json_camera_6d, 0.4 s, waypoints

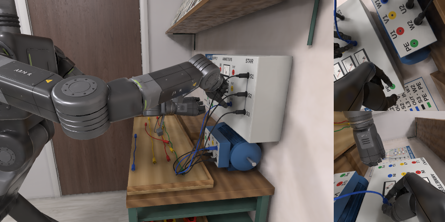R 196 -29 715, 65 61 45, -11 -51 85, 2, tips 15 33 124, 16 56 126, 6 44 74, -10 41 66, -21 39 60. L 142 -6 893, 60 -6 80, -80 -6 60, 10, tips 15 -30 124, 15 -65 126, 6 -44 74, -10 -40 66, -21 -39 60. Base. Camera 418, -1 -96 -28
{"right": {"position": [0.196, -0.029, 0.715], "rotation": [-0.750, 0.605, 0.266, -0.112, -0.512, 0.852], "gripper": 0.002, "thumb": [0.015, 0.033, 0.124], "index": [0.016, 0.056, 0.126], "middle": [0.006, 0.044, 0.074], "ring": [-0.010, 0.041, 0.066], "little": [-0.021, 0.039, 0.060]}, "left": {"position": [0.142, -0.006, 0.893], "rotation": [-0.008, 0.997, 0.081, -0.800, -0.055, 0.598], "gripper": 0.010, "thumb": [0.015, -0.030, 0.124], "index": [0.015, -0.065, 0.126], "middle": [0.006, -0.044, 0.074], "ring": [-0.010, -0.040, 0.066], "little": [-0.021, -0.039, 0.060]}, "base": [0.000, 0.000, 0.000]}

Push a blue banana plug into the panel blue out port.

{"right": {"position": [0.201, -0.028, 0.714], "rotation": [-0.751, 0.605, 0.265, -0.112, -0.512, 0.852], "gripper": 0.000, "thumb": [0.021, 0.070, 0.106], "index": [0.024, 0.021, 0.104], "middle": [0.006, 0.044, 0.068], "ring": [-0.010, 0.041, 0.060], "little": [-0.020, 0.039, 0.054]}, "left": {"position": [0.142, -0.006, 0.893], "rotation": [-0.008, 0.997, 0.080, -0.800, -0.055, 0.598], "gripper": 0.009, "thumb": [0.015, -0.030, 0.124], "index": [0.015, -0.064, 0.126], "middle": [0.006, -0.043, 0.073], "ring": [-0.010, -0.040, 0.066], "little": [-0.021, -0.039, 0.060]}, "base": [0.000, 0.000, 0.000]}
